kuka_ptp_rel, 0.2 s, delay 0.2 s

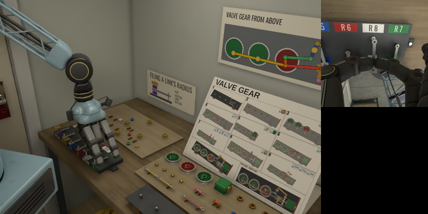R joints -53 60 -61 129 -106 -47 -118, 533 6 53, -6 -9 -99, -53 -84 10, 0, tips 0 -14 158, 30 100 174, 0 8 161, -30 100 174. Torso joints 598. Base. Camera -212 -430 612, 87 23 -44, 26 -97 1

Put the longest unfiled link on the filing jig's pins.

PTP_REL {A1 0.00, A2 0.21, A3 0.17, A4 0.17, A5 0.49, A6 0.11, A7 -0.62}
GRIP(0.4)
SET_thumb({thumb_x 0.0, thumb_y 1.8, thumb_z -1.3})
SET_index({index_x 0.0, index_y -1.9, index_z 1.1})
SET_middle({middle_x 0.0, middle_y -2.7, middle_z -1.5})
SET_ring({ring_x 0.0, ring_y -1.9, ring_z 1.1})
